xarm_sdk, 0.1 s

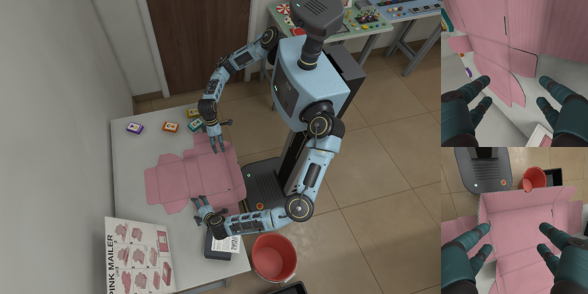R 384 -18 938, -12 30 -95, 15 95 28, 71, tips 18 -44 131, 19 44 131, -19 44 131, -19 -44 131. L 546 237 864, 27 -68 -69, 7 72 -69, 71, tips 19 44 131, 19 -43 131, -19 -44 131, -19 43 131. Base. Camera 542 646 2016, -13 -51 -85, -97 26 -1
right.set_servo_cartesian([383.8, -17.5, 937.7, 163.3, -9.2, 173.6])
right.set_gripper_position(542)
right.move_thumb(18.4, -43.6, 130.9)
right.move_index(18.6, 43.8, 130.8)
right.move_middle(-18.6, 43.8, 130.8)
right.move_ring(-18.6, -44.1, 130.9)
left.set_servo_cartesian([546.2, 237.4, 863.8, -134.9, 14.0, -171.8])
left.set_gripper_position(539)
left.move_thumb(18.6, 43.6, 131.2)
left.move_index(18.6, -43.4, 130.9)
left.move_middle(-18.6, -43.6, 131.0)
left.move_ring(-18.6, 43.5, 131.4)
base.move(0.0, 0.0, 0.0)

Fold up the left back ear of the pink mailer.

right.set_servo_cartesian([383.9, 5.0, 929.8, 172.5, -3.7, 176.6])
right.set_gripper_position(547)
right.move_thumb(18.4, -43.9, 131.1)
right.move_index(18.6, 44.1, 130.8)
right.move_middle(-18.6, 44.1, 130.8)
right.move_ring(-18.6, -44.4, 130.9)
left.set_servo_cartesian([546.2, 237.3, 863.4, -135.0, 14.1, -171.9])
left.move_thumb(18.6, 43.8, 131.2)
left.move_index(18.6, -44.5, 131.2)
left.move_middle(-18.6, -43.6, 131.2)
left.move_ring(-18.6, 44.5, 131.6)
base.move(-0.1, 0.0, 0.0)
